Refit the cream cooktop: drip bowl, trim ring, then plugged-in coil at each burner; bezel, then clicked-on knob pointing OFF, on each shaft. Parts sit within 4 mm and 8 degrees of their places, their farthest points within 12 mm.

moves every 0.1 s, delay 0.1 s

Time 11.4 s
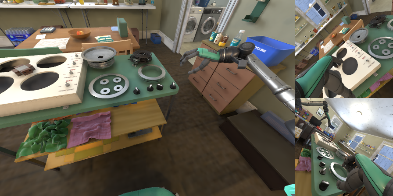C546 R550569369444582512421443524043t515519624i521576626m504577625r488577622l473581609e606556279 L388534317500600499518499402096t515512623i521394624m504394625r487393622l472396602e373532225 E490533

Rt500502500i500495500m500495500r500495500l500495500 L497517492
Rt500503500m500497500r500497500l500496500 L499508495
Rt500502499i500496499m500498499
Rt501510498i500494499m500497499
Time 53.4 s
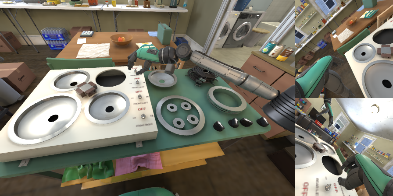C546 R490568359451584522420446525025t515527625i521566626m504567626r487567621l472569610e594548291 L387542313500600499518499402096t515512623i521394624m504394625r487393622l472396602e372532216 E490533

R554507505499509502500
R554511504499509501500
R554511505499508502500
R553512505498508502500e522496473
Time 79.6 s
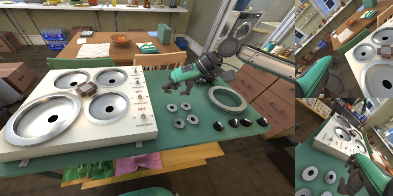C546 R534577331500600505401499511020t516522606i517571608m506544574r490541566l478539560e617537270 L387542313500600500518500402096t515512623i521394624m504394625r487393622l472396602e372532216 E490533

R553505511
R553505510500499499500
R554505509
R554505509500499499500
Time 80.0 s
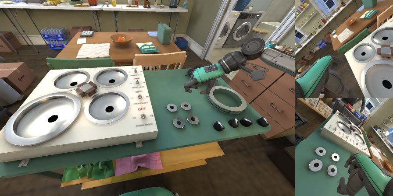C546 R558580336499600504400499510020t516522606i517571608m506544574r490541566l478539560e621536262 L387542313500600500518500402096t515512623i521394624m504394625r487393622l472396602e372532216 E490533

R554505509
R553506508499498500500
R554506507
R554506507500499499500
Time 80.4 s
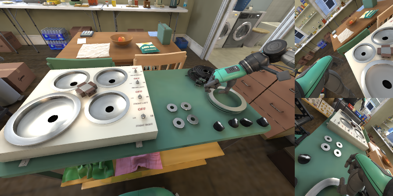C546 R581582340499600503400499508020t516522606i517571608m506544574r490541566l478539560e622535259 L387542313500600500518500402096t515512623i521394624m504394625r487393622l472396602e372532216 E490533

R554506506e498499506
R553506506500499499500e496498510
R548505505e494502513
R542506504500499499500e493504515
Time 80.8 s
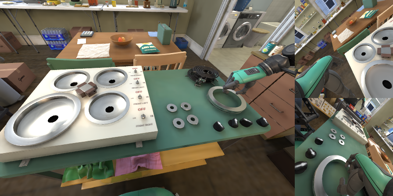C546 R605585342499600503400499506020t516522606i517571608m506544574r490541566l478539560e621535261 L387542313500600500518500402096t515512623i521394624m504394625r487393622l472396602e372532216 E490533

R532505503
R521503502
R510501501
hold
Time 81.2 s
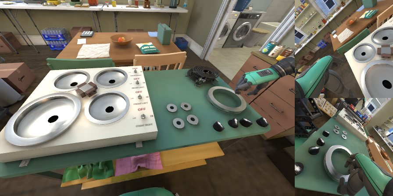C546 R620587343500600503400499505020t516522606i517571608m506544574r490541566l478539560e618537267 L387543313500600499518499402096t515512623i521394624m504394625r487393622l472396602e372532216 E490533

hold
hold
R501506499499499499500
R502512497498499498500
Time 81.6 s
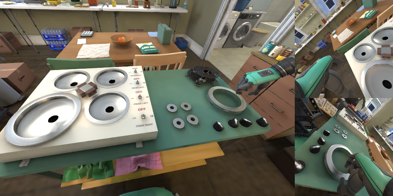C546 R620587344500600503400500505020t516522606i517571608m506544574r490541566l478539560e618537267 L387543313500600500518500402096t515512623i521394624m504394625r487393622l472396602e372532216 E490533

R501515498
R500513499
R500511499
R500509500
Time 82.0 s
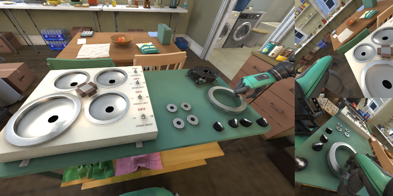C546 R621593343502600501400502504020t516522606i517571608m506544574r490541566l478539560e618538268 L387543313500600499518500402096t515512623i521394624m504394625r487393622l472396602e372532216 E490533

R500505500
hold
hold
hold
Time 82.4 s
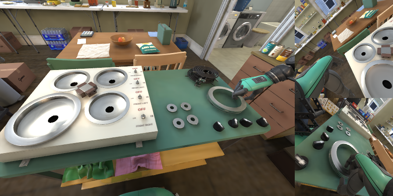C546 R621596343502600501400502504020t516522606i517571608m506544574r490541566l478539560e618539268 L387543313500600499518500402096t515512623i521394624m504394625r487393622l472396602e372532216 E490533

R500500500t501505500i500495500
hold
Ri500495500
Rt500502500i500495500
Ri500495500
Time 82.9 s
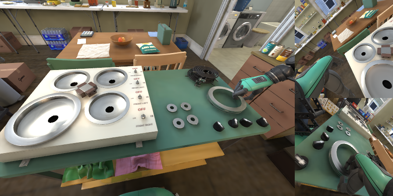C546 R621596343502600501400502504013t517527606i517566608m506544574r490541566l478539560e618539268 L387543313500600499518500402096t515512623i521394624m504394625r487393622l472396602e372532216 E490533

Rt500502500i500495500
Rt500503500i500495500
Rt500501500i500495500
Rt501503498i501497498m500500499r500500499l500500499
Rt501507497i501493496m500500497r500500497l501500497
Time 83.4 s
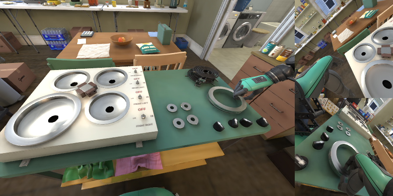C546 R621595343502600501400502504009t517528607i518561609m506543574r490541566l478539560e618539268 L387543313500600500518500402096t515512623i521394624m504394625r487393622l472396602e372532216 E490533

Rt501511495i502490494
Rm500500497r500500497l501501497
R500494500t500511495i502488494m500500497r500500497l501501497
R500485500m500500497
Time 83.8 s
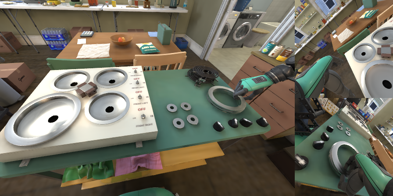C546 R621595343502600501400502504007t518530606i518562608m506544571r490541563l479540556e618539268 L387543313500600499518500402096t515512623i521394624m504394625r487393622l472396602e372532216 E490533

R501474500500500503500t500510496m500500497r500500497l500500498
R501464500500500507500m500500497r500500497l500500498
R501464500500500508500
R501471500500500507500t501508498i503487493m500500497r500501497l500501498
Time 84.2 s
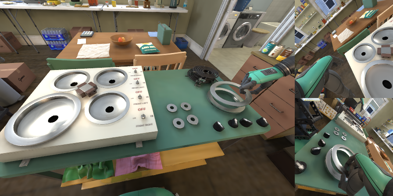C546 R621583343495600501400495505006t518532605i518562609m506544567r490540559l479540553e617537269 L387543313500600499518500402096t515512623i521394624m504394625r487393622l472396602e372532216 E490533

R500482500500500504500
R500492500
Rt500508497i502487492m500501498r499501499l500501499
hold
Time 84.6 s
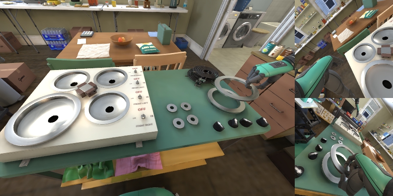C546 R621577343490600501401490505006t518532606i519562609m506544565r490541557l479541552e616536271 L387543313500600499518500402096t515512623i521394624m504394625r487393622l472396602e372532216 E490533

hold
R499492499
R496484499
R484480497500499501500
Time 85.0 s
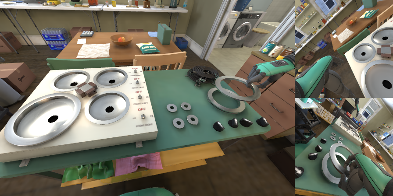C546 R621575343490600501401490505006t517532605i520562609m506545563r490542556l478542551e616536271 L387543313500600499518499402096t515512623i521394624m504394625r487393622l472396602e372532216 E490533

R470480495500498501500
R459483493500498500500
R450487491500498500500
R446492490500497501500
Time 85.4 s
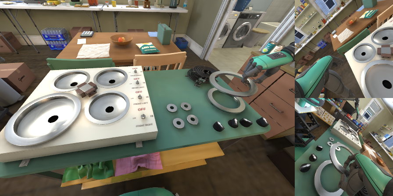C546 R607567341491600501400491502006t517532605i520562609m506545563r490542556l478542551e620534265 L387543313500600499518499402096t515512623i521394624m504394625r487393622l472396602e372532216 E490533

R445494491500497501500t501507498i500487491r500501499
R445496492500497501500
R445497491500497501500
R445499491e500497503
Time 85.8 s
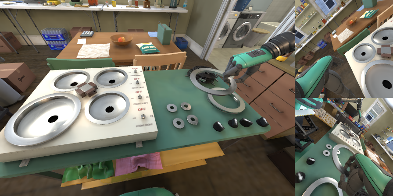C546 R583565337491600501400491497006t518532606i518562609m506545563r490543556l478542551e622534261 L387543313500600499518499402096t515512623i521394624m504394625r487393622l472396602e372532216 E490533

R445499491500498501500
R445499491500497501500
R445501491500497501500
R445501492500497501500
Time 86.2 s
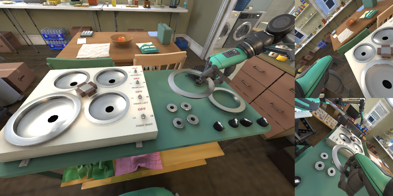C546 R559565333490600500401491493007t518532606i518562609m506545563r490543556l478542551e621533263 L387542313500600499518500402096t515512623i521394624m504394625r487393622l472396602e372532216 E490533

R445501492500497501500
R445502492e487501522
R446502491500498501500
R446502491501497501500
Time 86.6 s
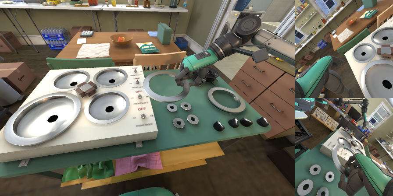C546 R535565329490600500401490490007t518532606i518562609m506545563r490543556l478542551e616535271 L387542313500600499518499402096t515512623i521394624m504394625r487393622l472396602e372532216 E490533

R446503491501497501500
R446503491500497501500
R446503491e473500527
R446504492500498500500e470498527
